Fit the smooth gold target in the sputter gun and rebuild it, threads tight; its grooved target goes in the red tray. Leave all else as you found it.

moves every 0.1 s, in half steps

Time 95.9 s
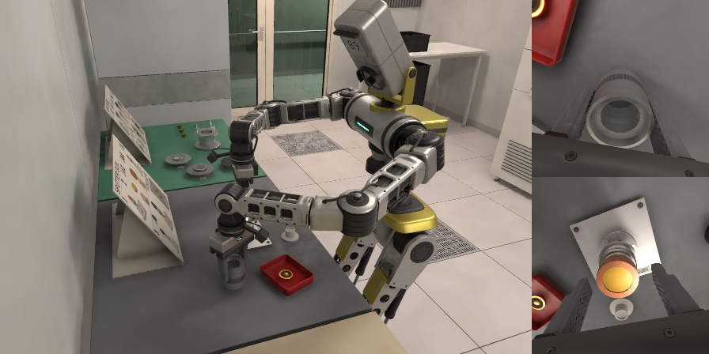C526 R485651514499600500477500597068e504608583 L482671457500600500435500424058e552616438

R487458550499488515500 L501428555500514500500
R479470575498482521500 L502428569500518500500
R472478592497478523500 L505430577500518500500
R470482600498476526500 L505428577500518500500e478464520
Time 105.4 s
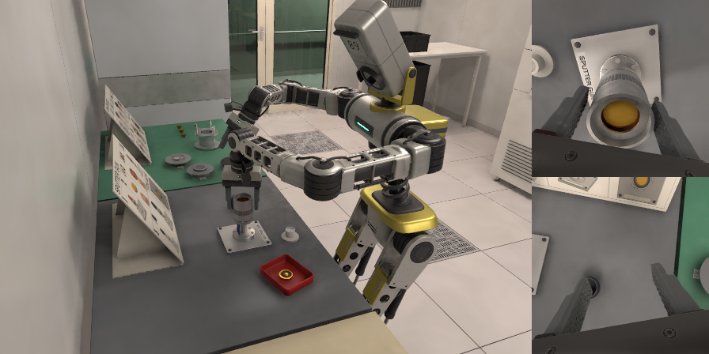C526 R469638571450584480438481576068e523605648 L485658513500600500400500495070e535607461

L500500500500398500500
L500500500500434500500
L500500500500474500460
L500500500500494500460
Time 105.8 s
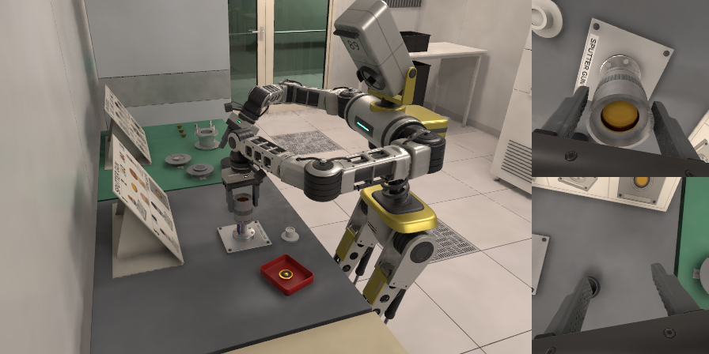C526 R469638571450584480438481576068e523605648 L485658513500600500410500456058e535607461

L500500500500498500460
L500500500500498500490
L500500500500498500490
L500500500500500500490
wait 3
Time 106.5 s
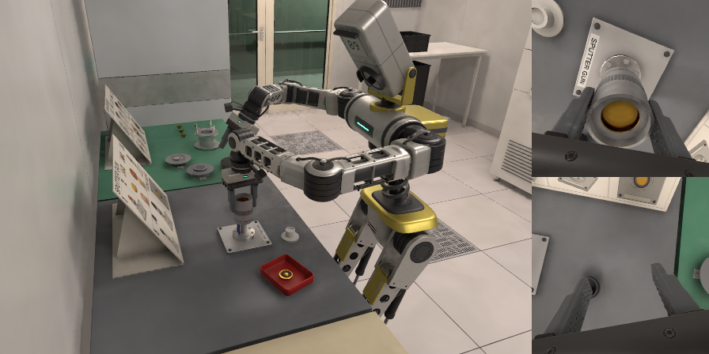C526 R469638571450584480438481576068e523605648 L485658513500600500411500455058e535607461

R503510495498502499506 L500500500500546500500
R507524490496504500512 L500500500500592500500
R514546482492508498500 L500500500500610500500
R518562475488514496507 L500500500500610500500
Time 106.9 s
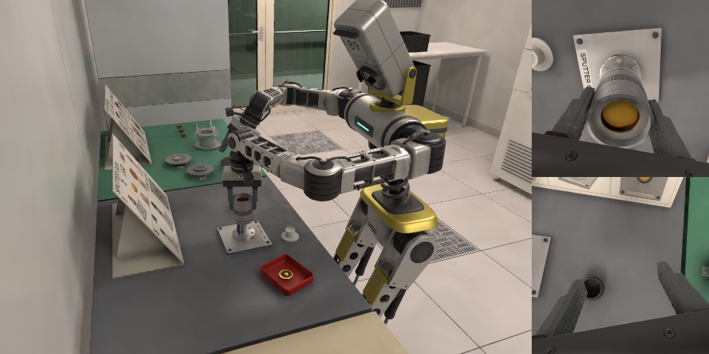C526 R470644569450584479440484579080e523607648 L485658513500600500400500508058e535607461

R521574468487516495500 L500500500500612500500
R524580467485516494500 L500500500500612500500
R523578469485516494500 L500500500500610500500
R519568472487514495500 L502500501500610500500
